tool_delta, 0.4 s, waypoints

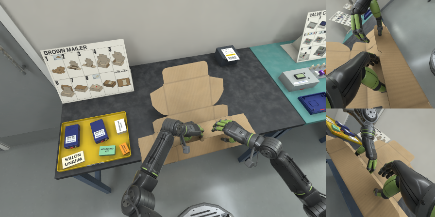R 256 774 353, -36 88 32, -66 -48 58, 46, tips 14 15 124, 21 76 125, 4 77 125, -13 78 121, -27 80 109. L 133 832 353, 1 100 2, -93 1 -37, 85, tips 15 3 125, 21 -97 126, 4 -97 125, -13 -97 122, -28 -97 106. Base. Camera 848, -1 84 54, 100 1 0

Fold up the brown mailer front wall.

R527472472499501500499t501501501i500500500m500500500r500500500l500500500 L503503511497502501485t499497500i500500500m501501501r500500500l500500500 B500500500
